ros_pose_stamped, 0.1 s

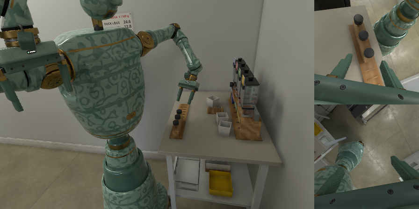R 249 -341 456, 0 0 -100, 0 -100 0, 110. L 232 335 138, -6 -56 -83, -100 8 2, 66. Base. Camera 730 -490 610, -58 68 -45, 79 61 -10
right_pose: {position: {x: 0.2494, y: -0.3410, z: 0.4556}, orientation: {x: -1.000, y: 0.001, z: 0.002, w: 0.001}}
right_gripper: {position: 0.1100}
left_pose: {position: {x: 0.2318, y: 0.3348, z: 0.1376}, orientation: {x: 0.649, y: -0.702, z: 0.192, w: 0.221}}
left_gripper: {position: 0.0662}
base: {forward: 0.0000, left: 0.0000, turn_left: 0.000}

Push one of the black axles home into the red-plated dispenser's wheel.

right_pose: {position: {x: 0.2495, y: -0.3411, z: 0.4555}, orientation: {x: -1.000, y: 0.001, z: 0.002, w: 0.001}}
left_pose: {position: {x: 0.2238, y: 0.3250, z: 0.1220}, orientation: {x: 0.629, y: -0.718, z: 0.199, w: 0.225}}
